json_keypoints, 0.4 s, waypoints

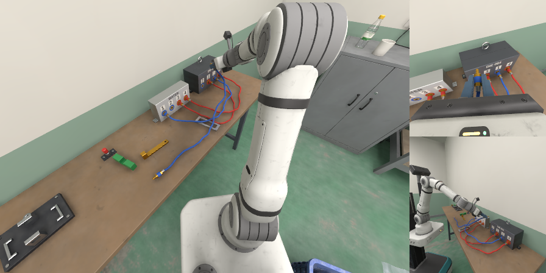R 732 -2 198, 74 37 -55, 46 -89 2, 17. Base. Camera -2 140 561, 61 -8 -79, -13 -99 0
{"arm": {"points": [642.4, -47.3, 264.1, 723.2, 13.8, 197.2, 740.1, -18.7, 198.0]}, "base": [0.0, 0.0, 0.000]}

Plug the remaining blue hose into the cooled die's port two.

{"arm": {"points": [687.8, -59.0, 151.1, 746.4, 10.7, 72.3, 760.4, -3.6, 72.6]}, "base": [-0.2, 0.0, 0.000]}
